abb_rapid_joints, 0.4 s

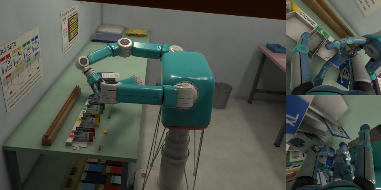R joints 98 26 -94 52 -35 98 47, 460 -56 68, -64 23 -73, -75 -1 66, 0, tips 0 -6 111, 84 0 118, 0 6 110, -75 0 122. L joints 92 20 -87 116 -151 103 112, 460 -11 66, 85 -2 -53, 53 -4 85, 2, tips 0 8 111, 75 0 122, 0 -8 111, -75 0 122. Torso joints 310. Base. Camera 227 1302 788, 0 -89 -46, -100 -5 8
T_ROB_R: MoveAbsJ [98.0,25.6,-93.8,52.4,-35.5,97.8,46.6], vmax, fine, tool0;
T_ROB_R: g_MoveTo 0.0;
T_ROB_R: Set_thumb [0.0,-5.6,111.2];
T_ROB_R: Set_index [83.7,0.0,118.4];
T_ROB_R: Set_middle [0.0,6.3,110.4];
T_ROB_R: Set_ring [-74.7,0.0,121.7];
T_ROB_L: MoveAbsJ [92.1,20.1,-87.1,116.4,-151.4,103.2,111.9], vmax, fine, tool0;
T_ROB_L: g_MoveTo 2.5;
T_ROB_L: Set_thumb [0.0,7.8,110.6];
T_ROB_L: Set_index [75.1,0.0,121.7];
T_ROB_L: Set_middle [0.0,-8.1,110.6];
T_ROB_L: Set_ring [-74.9,0.0,121.9];
Set_torso [309.8];
Set_base [0.0,0.0,0.0];

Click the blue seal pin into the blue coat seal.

T_ROB_R: MoveAbsJ [98.1,25.7,-93.8,52.5,-35.4,97.8,46.7], vmax, fine, tool0;
T_ROB_R: Set_thumb [0.0,0.6,106.5];
T_ROB_R: Set_index [84.7,0.0,118.0];
T_ROB_R: Set_middle [0.0,-2.3,104.2];
T_ROB_R: Set_ring [-74.8,0.0,121.6];
T_ROB_L: MoveAbsJ [92.9,19.4,-87.6,115.3,-150.4,103.4,113.7], vmax, fine, tool0;
T_ROB_L: g_MoveTo 0.0;
T_ROB_L: Set_thumb [0.0,3.2,107.4];
T_ROB_L: Set_index [75.7,0.0,121.9];
T_ROB_L: Set_middle [0.0,-0.3,105.3];
T_ROB_L: Set_ring [-75.0,0.0,121.8];
Set_torso [308.9];
Set_base [0.2,0.0,0.0];
